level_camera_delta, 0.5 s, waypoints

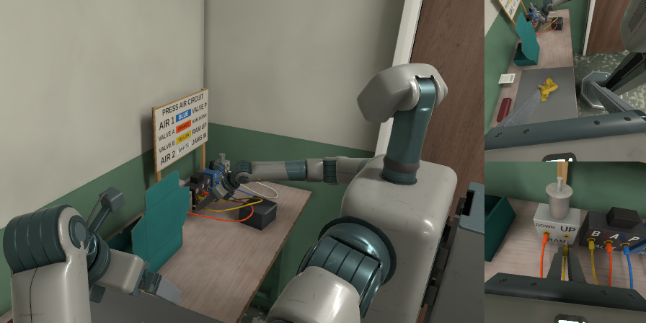R -129 790 1388, -63 73 27, 39 0 92, 13. L -155 463 531, 20 77 61, 95 0 -31, 128. Base. Camera 1649, 2 39 92, 100 -5 0

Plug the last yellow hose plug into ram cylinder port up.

R485500505501501499488 L500500500 B500500500
